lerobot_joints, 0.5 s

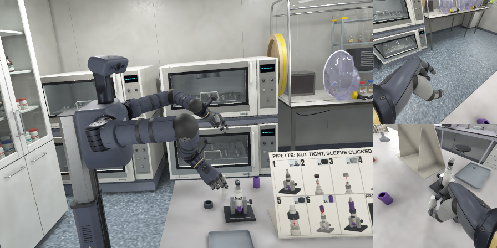R joints 98 21 -128 114 -136 88 5, 538 -129 971, 50 21 -84, 37 -93 0, 9, tips 14 28 124, 15 61 125, 7 44 68, -9 40 61, -21 40 55. L joints 96 37 -95 110 46 -98 150, 611 169 1142, 53 -22 -82, -38 -92 0, 32, tips 15 -14 125, 15 -79 126, 6 -44 74, -9 -41 66, -21 -39 59. Torso joints 777. Base. Camera 358 -1232 1554, 3 97 -25, 100 -6 -8
{"right_j1.pos": 97.9, "right_j2.pos": 21.1, "right_j3.pos": -128.3, "right_j4.pos": 113.9, "right_j5.pos": -135.5, "right_j6.pos": 87.7, "right_j7.pos": 5.3, "right_grip.pos": 9, "right_thumb_x.pos": 14.3, "right_thumb_y.pos": 28.5, "right_thumb_z.pos": 124.1, "right_index_x.pos": 15.3, "right_index_y.pos": 61.4, "right_index_z.pos": 125.4, "right_middle_x.pos": 6.7, "right_middle_y.pos": 43.5, "right_middle_z.pos": 68.1, "right_ring_x.pos": -9.5, "right_ring_y.pos": 40.3, "right_ring_z.pos": 60.9, "right_little_x.pos": -21.1, "right_little_y.pos": 39.5, "right_little_z.pos": 55.1, "left_j1.pos": 96.3, "left_j2.pos": 37.3, "left_j3.pos": -94.8, "left_j4.pos": 110.0, "left_j5.pos": 46.2, "left_j6.pos": -97.8, "left_j7.pos": 149.7, "left_grip.pos": 34, "left_thumb_x.pos": 15.0, "left_thumb_y.pos": -14.2, "left_thumb_z.pos": 124.5, "left_index_x.pos": 15.3, "left_index_y.pos": -79.3, "left_index_z.pos": 125.9, "left_middle_x.pos": 6.4, "left_middle_y.pos": -43.6, "left_middle_z.pos": 74.0, "left_ring_x.pos": -9.5, "left_ring_y.pos": -40.6, "left_ring_z.pos": 66.2, "left_little_x.pos": -21.5, "left_little_y.pos": -39.4, "left_little_z.pos": 59.1, "t1.pos": 777.1, "forward.pos": 0.0, "left.pos": 0.0, "turn_left.pos": 0.0}

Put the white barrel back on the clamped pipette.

{"right_j1.pos": 108.9, "right_j2.pos": 30.9, "right_j3.pos": -124.3, "right_j4.pos": 120.9, "right_j5.pos": -126.1, "right_j6.pos": 91.5, "right_j7.pos": -0.3, "right_grip.pos": 0, "right_thumb_x.pos": 17.2, "right_thumb_y.pos": 49.8, "right_thumb_z.pos": 117.1, "right_index_x.pos": 19.6, "right_index_y.pos": 40.8, "right_index_z.pos": 117.4, "right_middle_x.pos": 6.7, "right_middle_y.pos": 43.6, "right_middle_z.pos": 63.3, "right_ring_x.pos": -9.9, "right_ring_y.pos": 40.7, "right_ring_z.pos": 57.3, "right_little_x.pos": -21.2, "right_little_y.pos": 40.8, "right_little_z.pos": 51.8, "left_j1.pos": 96.3, "left_j2.pos": 37.2, "left_j3.pos": -94.8, "left_j4.pos": 110.0, "left_j5.pos": 46.2, "left_j6.pos": -97.8, "left_j7.pos": 149.7, "left_grip.pos": 34, "left_thumb_x.pos": 15.4, "left_thumb_y.pos": -14.2, "left_thumb_z.pos": 124.8, "left_index_x.pos": 15.4, "left_index_y.pos": -79.5, "left_index_z.pos": 125.9, "left_middle_x.pos": 6.4, "left_middle_y.pos": -43.6, "left_middle_z.pos": 74.1, "left_ring_x.pos": -9.5, "left_ring_y.pos": -40.6, "left_ring_z.pos": 66.4, "left_little_x.pos": -21.3, "left_little_y.pos": -39.7, "left_little_z.pos": 58.5, "t1.pos": 777.1, "forward.pos": 0.1, "left.pos": 0.0, "turn_left.pos": 0.0}
